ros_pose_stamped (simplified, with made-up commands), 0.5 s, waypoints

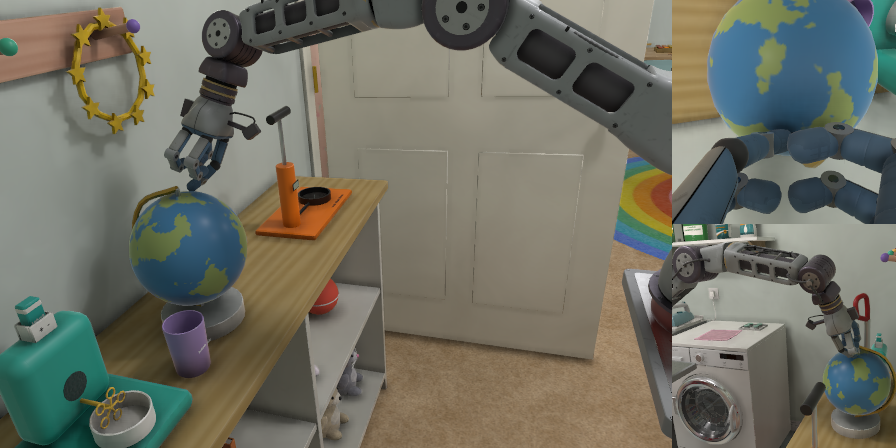R 1096 23 255, 32 30 -90, -8 95 29, 0, tips 1 0 146, 18 11 108, -18 11 108, -18 -11 108. Camera 563 744 562, 32 -85 -43, -94 -32 -7
pose: {position: {x: 1.0963, y: 0.0229, z: 0.2548}, orientation: {x: -0.015, y: 0.974, z: 0.153, w: 0.166}}
gripper: {position: 0.0000}
thumb: {thumb_x: 0.0007, thumb_y: 0.0002, thumb_z: 0.1461}
index: {index_x: 0.0184, index_y: 0.0111, index_z: 0.1084}
middle: {middle_x: -0.0184, middle_y: 0.0109, middle_z: 0.1083}
ring: {ring_x: -0.0184, ring_y: -0.0109, ring_z: 0.1083}

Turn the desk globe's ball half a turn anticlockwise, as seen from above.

pose: {position: {x: 1.0683, y: 0.0099, z: 0.3052}, orientation: {x: -0.015, y: 0.974, z: 0.153, w: 0.166}}
thumb: {thumb_x: 0.0006, thumb_y: 0.0002, thumb_z: 0.1472}
index: {index_x: 0.0184, index_y: 0.0115, index_z: 0.1086}
middle: {middle_x: -0.0184, middle_y: 0.0110, middle_z: 0.1082}
ring: {ring_x: -0.0184, ring_y: -0.0110, ring_z: 0.1082}
